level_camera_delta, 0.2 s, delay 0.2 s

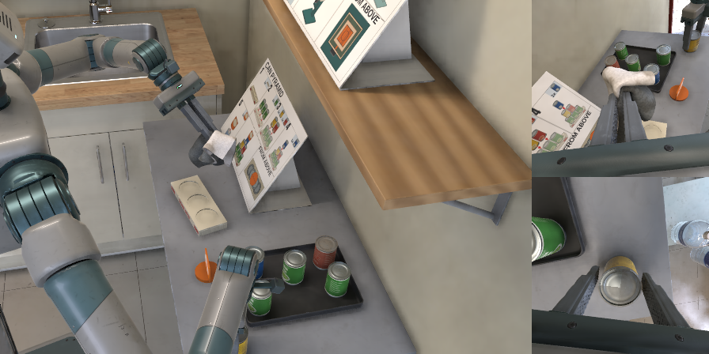R -2 1183 795, 0 100 -1, -9 -1 -100, 70. L -79 937 1236, 65 63 -42, -64 17 -75, 10. Base. Camera 1225, 4 65 76, 100 -6 0

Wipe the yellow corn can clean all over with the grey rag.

R500500500500500499477 L500500500500500500496 B500500500
